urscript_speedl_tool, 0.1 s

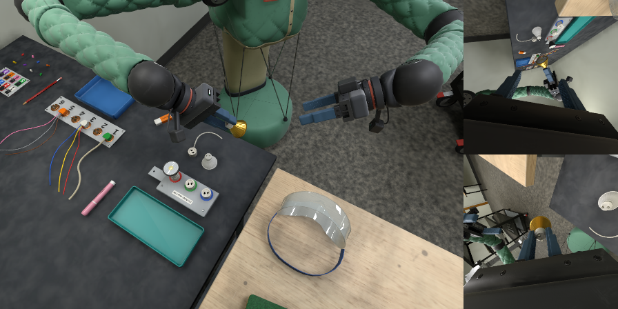R -23 514 384, 69 72 7, -72 70 -2, 21. L 164 469 377, -88 48 6, -31 -46 -83, 76. Camera 725, -2 87 49, 100 2 0

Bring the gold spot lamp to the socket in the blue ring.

speedl(in_tool([-0.022, -0.056, -0.066, 0.67, 0.04, 0.20]), a=5) # right
rq_move(255) # right
speedl(in_tool([-0.084, 0.032, 0.093, -0.32, -0.28, -0.18]), a=5) # left
rq_move(80) # left
